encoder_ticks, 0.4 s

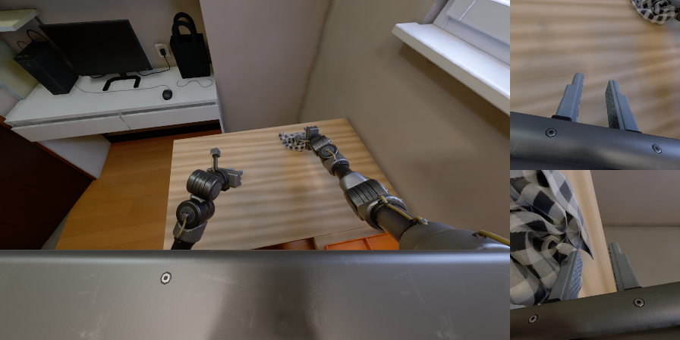R joints 37 14 -31 47 -1 -18 -60, 784 -277 62, 87 5 -50, 49 8 87, 34. L joints -2 1 -26 128 1 -81 11, 463 74 179, 64 -30 -71, -29 -95 14, 28. Torso joints 843. Base. Head 0 58. Camera 119 0 744, 53 0 -85, 0 -100 0
2464,2205,1694,2579,2034,1845,1360,34,2029,2058,1757,3502,2059,1128,2171,28,843,0,0,2048,2048,2709

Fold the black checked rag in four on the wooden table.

2478,2202,1694,2544,2028,1866,1360,34,2029,2058,1757,3502,2059,1128,2171,28,843,0,0,2048,2048,2709
